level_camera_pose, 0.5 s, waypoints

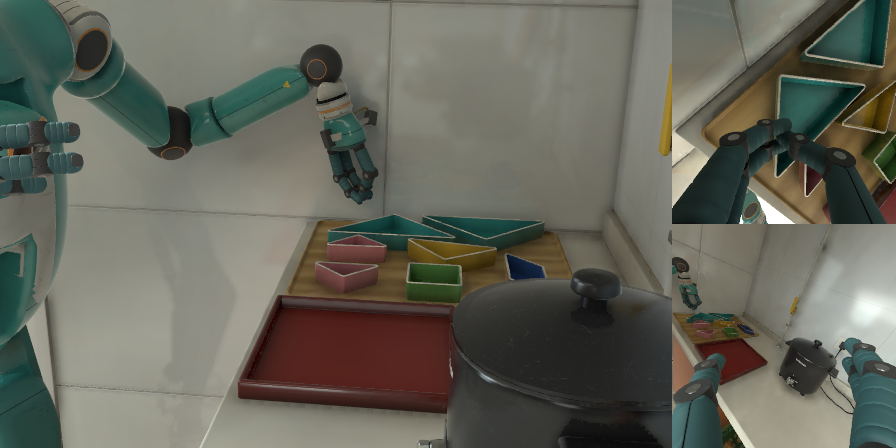R -235 183 671, 87 7 48, 46 -42 -78, 126, tips 0 -75 146, 12 74 147, -12 74 147. L 53 435 1444, 32 95 -4, 60 -23 -77, 0, tips 0 0 140, 12 0 144, -12 0 144. Base. Camera 521, 0 32 95, 100 -1 0
R441546418587507548546458422126t500500500i500500500m500500500 L513609611532595496560477423000t500500500i500500500m500500500 B500500500

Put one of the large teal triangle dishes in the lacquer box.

L513612611532595496559477423010t500517503i500484503m500485503
